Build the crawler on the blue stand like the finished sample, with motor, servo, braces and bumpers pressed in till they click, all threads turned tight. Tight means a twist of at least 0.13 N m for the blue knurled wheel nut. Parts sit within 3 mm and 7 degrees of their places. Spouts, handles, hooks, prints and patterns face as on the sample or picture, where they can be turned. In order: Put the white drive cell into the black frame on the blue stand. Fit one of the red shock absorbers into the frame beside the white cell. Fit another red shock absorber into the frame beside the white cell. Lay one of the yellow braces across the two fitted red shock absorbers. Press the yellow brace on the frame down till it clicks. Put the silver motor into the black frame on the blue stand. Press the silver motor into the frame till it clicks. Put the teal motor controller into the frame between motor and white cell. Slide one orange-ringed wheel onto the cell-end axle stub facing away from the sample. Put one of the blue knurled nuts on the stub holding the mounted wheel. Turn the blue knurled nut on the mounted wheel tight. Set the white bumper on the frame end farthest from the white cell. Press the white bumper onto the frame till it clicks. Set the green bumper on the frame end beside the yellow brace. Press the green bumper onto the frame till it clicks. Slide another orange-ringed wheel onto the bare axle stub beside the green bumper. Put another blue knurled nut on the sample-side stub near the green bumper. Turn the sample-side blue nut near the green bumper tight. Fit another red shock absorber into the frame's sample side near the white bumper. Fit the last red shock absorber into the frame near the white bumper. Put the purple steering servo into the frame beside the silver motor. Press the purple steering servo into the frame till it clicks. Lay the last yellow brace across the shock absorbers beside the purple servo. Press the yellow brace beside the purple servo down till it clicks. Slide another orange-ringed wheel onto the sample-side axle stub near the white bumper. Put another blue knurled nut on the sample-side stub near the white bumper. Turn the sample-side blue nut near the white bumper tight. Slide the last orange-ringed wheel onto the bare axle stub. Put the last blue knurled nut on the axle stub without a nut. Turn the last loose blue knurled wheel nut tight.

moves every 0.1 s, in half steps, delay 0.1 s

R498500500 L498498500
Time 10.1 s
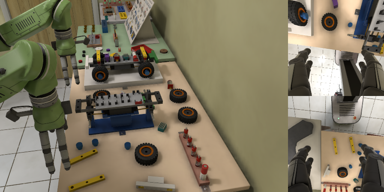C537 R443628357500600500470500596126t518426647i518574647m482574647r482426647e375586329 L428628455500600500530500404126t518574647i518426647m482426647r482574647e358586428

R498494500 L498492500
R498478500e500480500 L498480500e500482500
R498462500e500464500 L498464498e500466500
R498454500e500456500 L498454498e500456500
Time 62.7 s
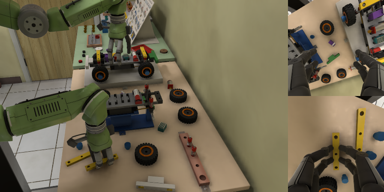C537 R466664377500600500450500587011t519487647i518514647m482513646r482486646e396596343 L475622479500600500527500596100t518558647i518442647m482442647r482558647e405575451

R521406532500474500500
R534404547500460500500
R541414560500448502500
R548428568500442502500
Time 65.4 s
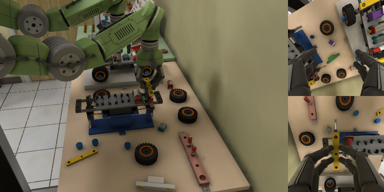C537 R505629434499600500402499482011t519487647i518514647m482513646r482486646e447577383 L475622479500600500527500596100t518558647i518442647m482442647r482558647e404575451

hold
hold
R498500498
R498502498500498500500
R498504498
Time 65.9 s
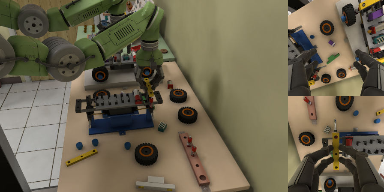C537 R505630434499600500402499481011t519487647i518514647m482513646r482486646e447577383 L475622479500600500527500596100t518558647i518442647m482442647r482558647e404575451

R498506498498498498500
R498506500
R498504500
R498504498
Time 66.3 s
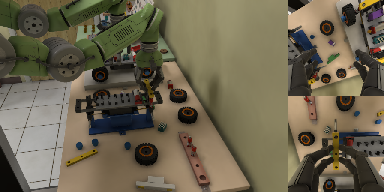C537 R505631434500600499402500480011t519487647i518514647m482513646r482486646e447578384 L475622479500600500527500596100t518558647i518442647m482442647r482558647e404575451

R498504496
R498502496
hold
R498500498
hold
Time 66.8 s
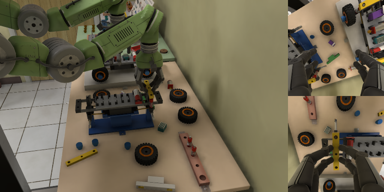C537 R505632434500600499402500480011t519487646i518514647m482513646r482486646e447578384 L475622479500600500527500596100t518558647i518442647m482442647r482558647e404575451

hold
R498502498
R498504498t500510495i500485493m500485493r500514494
R498506496t500504498i500495498m500495498r500505498
Rt500499500i500501500m500501500r500499500
Rt500499500i500501500m500501500r500499500
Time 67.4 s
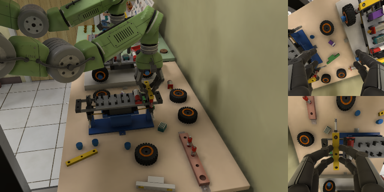C537 R505633434500600499402500480013t519486646i518515647m482514647r482486646e447578383 L475622479500600500527500596100t518558647i518442647m482442647r482558647e405575451

Rt500498500i500502500m500502500r500499500
Rt500498500i500502500m500502500r500498500
Rt500498500i500502500m500502500
hold
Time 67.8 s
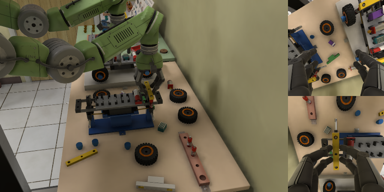C537 R505633433500600499402500480018t519483647i518517647m482517647r482483647e447578383 L475622479500600500527500596100t518558647i518442647m482442647r482558647e404575451

hold
hold
hold
hold
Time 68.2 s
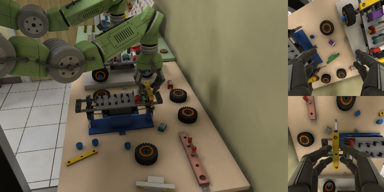C537 R505633433500600499402500480019t519483647i518518647m482517647r482483647e447578383 L475622479500600500527500596100t518558647i518442647m482442647r482558647e405575451

R498492498506500503500
R498486500514500503500t500503500i500497500m500497500r500503500
R497480506524502504500t500505500i500494500m500495500r500505500
R495478510528502504500t500505500m500495500e496514478
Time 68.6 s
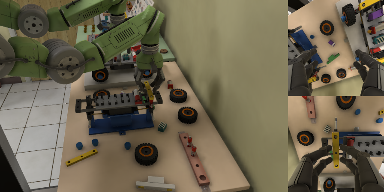C537 R505631435498600509402500481015t519485647i518516647m482516647r482484647e447579381 L475622479500600500527500596100t518558647i518442647m482442647r482558647e405575451

R495482512518502504500t500505500i500494500m500494500r500505500e499510490
R495492514t500505500i500494500m500494500r500505500
R497496512502500500500t500505500i500494500m500494500r500505500
R498504504t500505500i500494500m500494500r500505500
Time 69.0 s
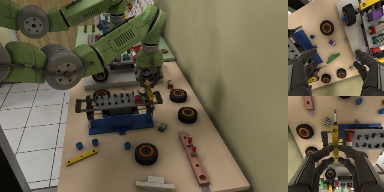C537 R505628437497599517402500482004t519490647i518510647m482510647r482489647e447580380 L475622479500600500527500596100t518558647i518442647m482442647r482558647e405575451

R498510498t500505500i500495500m500495500r500505500
R498512496t500504498i500493497m500493497r500506497
R498514496t500518490i500474485m500475485r500525486
R496518498t500513493i500480490m500481490r500518491
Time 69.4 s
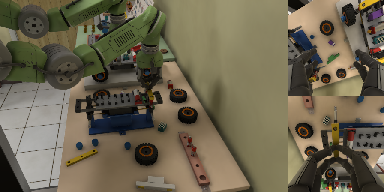C537 R505630438497598517402500482000t519494647i518506647m482506647r482493647e447581380 L475622479500600500527500596100t518558647i518442647m482442647r482558647e405575451

R498522498t500521488i500469481m500470481r500529482
R498528498t500516492i500475487m500476487r500523488
Rt500512495i500481492m500483492r500517492
R498526496t500507497i500488495m500489495r500511495
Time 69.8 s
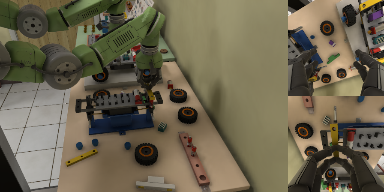C537 R504631438498599517402501482000t519495646i518505646m482504646r482494646e447581380 L475622479501600500527500596100t518558647i518442647m482442647r482558647e405575451

Rt500506498i500490497m500492496r500509497
Rm500491496
R498524496t500505498i500490497m500491496r500509496
R496512496t500501499i500495498m500496497r500505497
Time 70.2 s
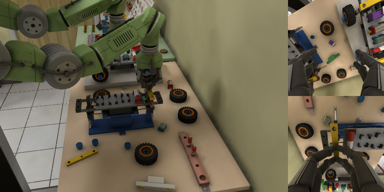C537 R505631438498599517402501482000t519496646i518506646m482505647r482493647e447581380 L475622479501600500527500596100t518558647i518442647m482442647r482558647e405575451

R496496496t500494500i500503500m500504499r500497499
R498486496t500489501i500510501m500510500r500491500
R498472498
R496454498m500508501r500493501
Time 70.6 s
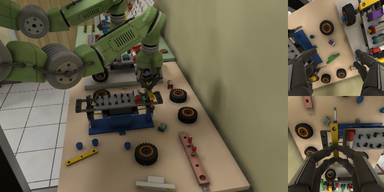C537 R505629438497599517402500482007t519488646i518510646m482510646r482489646e447580380 L476622479500600500527500596100t518558647i518442647m482442647r482558647e405575451

R494442497
R496450498
R498466498i500501500
R500484498
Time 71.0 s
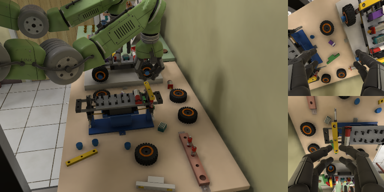C537 R504619438497598517402500482015t519484647i518515647m482516647r482485647e448576381 L475622479500600500527500596100t518558647i518442647m482442647r482558647e405575451

hold
hold
hold
B501501500
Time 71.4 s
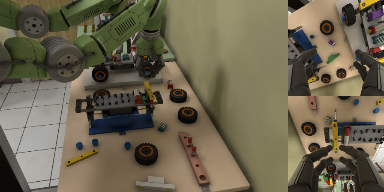C537 R505618438497598517402500482016t519484647i518516647m482516647r482485647e448576381 L476622479500600500527500596100t518558647i518442647m482442647r482558647e405575451

B505507500
B513517500
B522529500
B530539500
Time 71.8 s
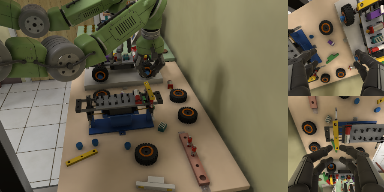C537 R506617441497598518402500482016t519484647i518516647m482516647r482485647e452576388 L477621482501600501527499596100t518558647i518442647m482442647r482558647e409575459

B534546499
B536548499
B534545500
B530539500
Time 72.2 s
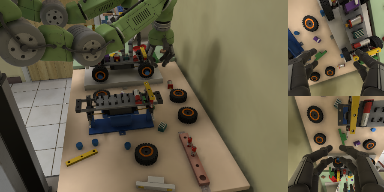C537 R519618465496599517402500482016t518484647i518516647m482516647r482485647e463576410 L490623506500600500527500596100t518558647i518442647m482442647r482558647e420575480

B522530500
B513518500
hold
hold
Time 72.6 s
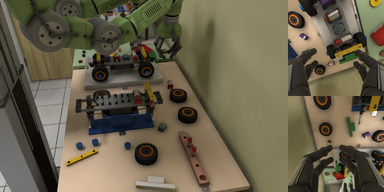C537 R525618478497599517402500482016t518484647i518516647m482516647r482485647e467576419 L496623519500600499527500596100t518558647i518442647m482442647r482558647e424575490

hold
hold
hold
hold
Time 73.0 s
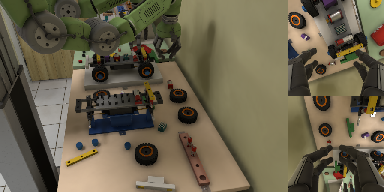C537 R524618475497598518402500482016t519484647i518516647m482516647r482485647e468576419 L495622516500600500527500596100t518558647i518442647m482442647r482558647e425575490

hold
hold
hold
hold
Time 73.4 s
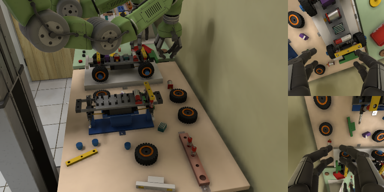C537 R525618477497599517402500482016t518484647i518516647m482516647r482485647e468576419 L495622518500600500527500596100t518558647i518442647m482442647r482558647e424575490

R500498482 L507504491500502500500t500496500i500501500m500501500r500499500
R503500468 L521516486500506500500t500491500i500507500m500507500r500493500
R507502440 L540528477500518500500t500486500i500512500m500512500r500488500
R512504411 L551536468500532500500t500490500i500512500m500512500r500488500
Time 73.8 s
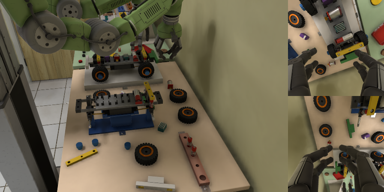C537 R525618470497598517402500482016t518484647i518516647m482516647r482485647e467578416 L500626515500600500533500595086t518550647i518447647m482447647r482553647e428577490

R515506381 L557540463500550498500i500512500m500512500r500488500
R516506363 L558542461500566498500t500498500i500512500m500512500r500488500
R517506355 L558542461502572498500t500498500i500512500m500512500r500488500
R517506355 L558544461502574498500t500495500i500512500m500512500r500488500
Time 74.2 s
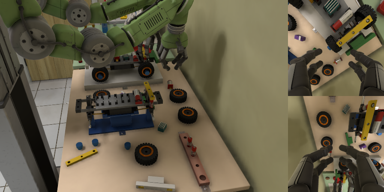C537 R528619447497598518402500482016t519484647i518516647m482516647r482485647e463581403 L511634508499600499565501576068t518544647i518460647m482460647r482540647e438581490

R517506357 L555546463500574498500t500493500i500512500m500512500r500488500
R519506357 L555548465500574498500t500488500i500512500m500512500r500488500
R519506357e502490452 L555552467500574498500t500488500i500505500m500505500r500495500
R516504361e502480454 L555554467500568498500t500488500i500505500m500505500r500495500
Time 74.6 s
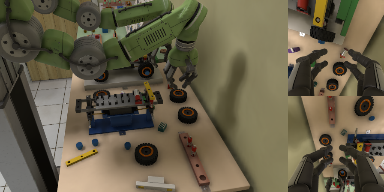C537 R533621413497598518402500482016t518484647i518516647m482516647r482485647e462582391 L525645500499600500597501526042t518532647i518474647m482474647r482526647e448583489

R513506375e507482461 L547554470498552498500t500497500i500506499m500506499r500494499
R511504395 L536550477498534496500t500487496i500523493m500523493r500477493
R506502426 L519538488500518496500t500496500i500501500m500501500r500499500
R504498456 L506522497t500487497i500513496m500513496r500487496
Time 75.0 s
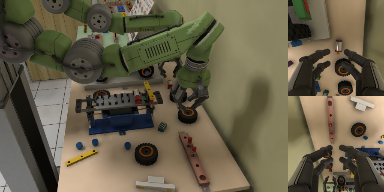C537 R536622391497598518402500482016t519484647i518516647m482516647r482485647e463579384 L533655495499600500600501499021t518523645i518486644m482486644r482514644e456584488

R500498482 L500510500500502498500t500503502i500489503m500489503r500511503
L498504500t500503501
hold
hold
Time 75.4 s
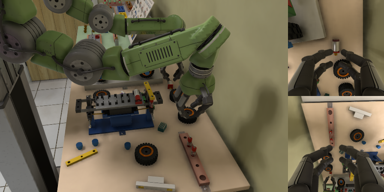C537 R536622388497598518402500482016t519484647i518516647m482516647r482485647e463579383 L533658495500600500600500497026t518522646i518480646m482480646r482520646e457584488

hold
hold
R498498500
L498498502
R498498502 L498498504
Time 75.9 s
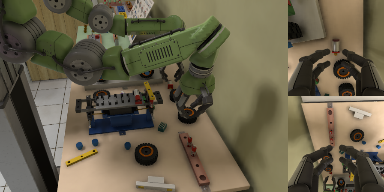C537 R536622388497598517402500482016t519484647i518516647m482516647r482485647e463579383 L533658495500600500600500497030t518523646i518477646m482477646r482523646e457584488

hold
hold
hold
L498504500e506484501
L498512502e508486501
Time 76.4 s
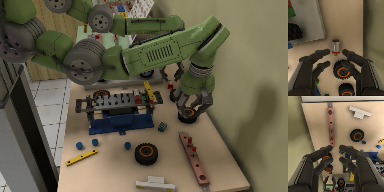C537 R536622388497598517402500482016t518484647i518516647m482516647r482485647e463579383 L533658495500600500600500497030t518523646i518477646m482477646r482523646e457584488

R498498502 L496524504500498500500
L496536504500496500500
L500538504
L498538504
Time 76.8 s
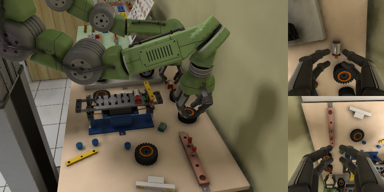C537 R536622388497598517402500482016t518484647i518516647m482516647r482485647e463579383 L533664495500600500600500499030t518523646i518477646m482477646r482523646e458583489

L498528502
L496518500t500498500i500502500m500502500r500498500
L498508500t500492500i500508500m500508500r500492500
Lt500493500i500506500m500506500r500494500
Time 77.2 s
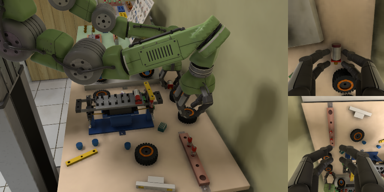C537 R536622388497598517402500482016t518484647i518516647m482516647r482485647e463579383 L533670496500600500600500499029t518522646i518478646m482478646r482522646e460584489

Lt500493498i500511497m500511497r500489497
L496500500t500485493i500524489m500522490r500478490
Lt500475487i500536480m500533481r500467481
Lt500474486i500536479m500528483r500472483
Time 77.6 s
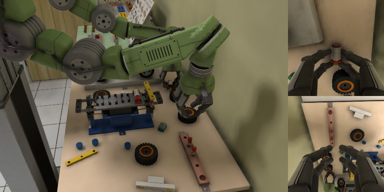C537 R536622388497598517402500482016t518484647i518516647m482516647r482485647e463579383 L533670496500600500600500499019t518518646i518482646m482490643r482510643e459584489

Lm500526485r500474485
Lt500475487r500475485
hold
Li500536479
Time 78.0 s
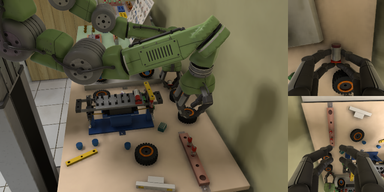C537 R536622388497598517402500482016t518484647i518516647m482516647r482485647e463579383 L533670496500600500600500499018t518517645i518483645m482491643r482509643e459584489

L498496500
L498486500
L496470500
L490446495
L479424490500498500500
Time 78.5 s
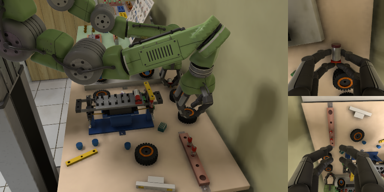C537 R536622388497598517402500482016t519484647i518516647m482516647r482485647e463579383 L533664495500600500600500499018t518517645i518483646m482491643r482509643e457584488

L456414476
L433414462500496500500
R496498500 L410428450500494502500
L395444441500492502500
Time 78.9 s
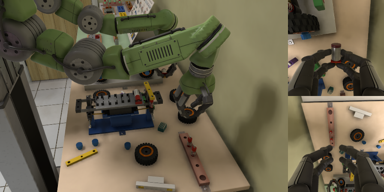C537 R536622388497598517402500482016t519484647i518516647m482516647r482485647e463579383 L520647488501600500600499502018t518517645i518483646m482491643r482509643e441585485

L388462432498492502500
L390470426498492502500e407504488
L397472417498492504500e418500493
L406472407500492504500
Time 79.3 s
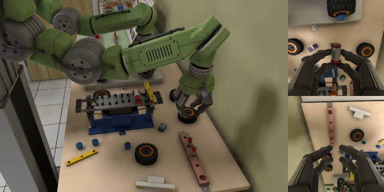C537 R536622388497598517402500482016t518484647i518516647m482516647r482485647e463578383 L497640472502600500600498508018t518517645i518483646m482491643r482509643e420586483

L415474396500492504500
L425474389498492502500
L436474382498492502500
L446474379498492502500
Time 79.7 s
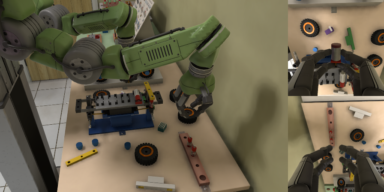C537 R536622388497598517402500482016t518484647i518516647m482516647r482485647e463578383 L480633446501600501599499515018t518517645i518483645m482491643r482509643e412582483

L452480379498494502500
L457488390498494502500m500525486r500476486
L467500417
L477508444
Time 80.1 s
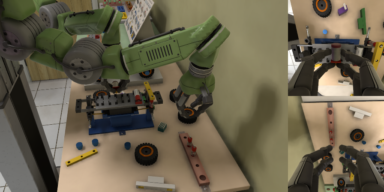C537 R536622388497598517402500482016t518484647i518516647m482516647r482485647e463578383 L473632426501600501598499518018t518517645i518483645m482491643r482509643e416580478

L487512471
L493510487
hold
L498502500
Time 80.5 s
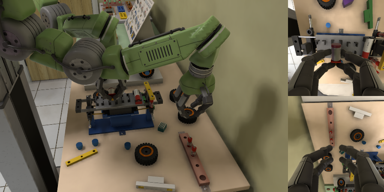C537 R536622388497598517402500482016t519484647i518516647m482516647r482485647e463578383 L472634423500600500598500518018t518517645i518483645m482491643r482509643e416580477

hold
hold
hold
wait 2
L498500502504502500500
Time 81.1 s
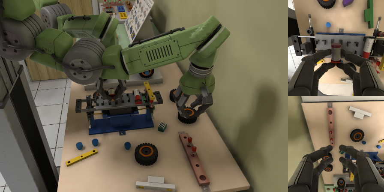C537 R536622388497598517402500482016t519484647i518516647m482516647r482485647e463578383 L472634423500600500598500518018t518517645i518483645m482491643r482509643e417580477

L498504502508502501500
L500504502510502501500
L498504502512502503500
L498504502
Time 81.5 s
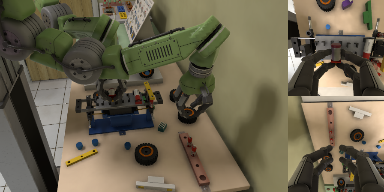C537 R536622388497598517402500482016t518484647i518516647m482516647r482485647e463578383 L472635424499600507599500516018t518517645i518483645m482491643r482509643e419580474

L498506502502502500500
L496504502
L496500500
L498500498
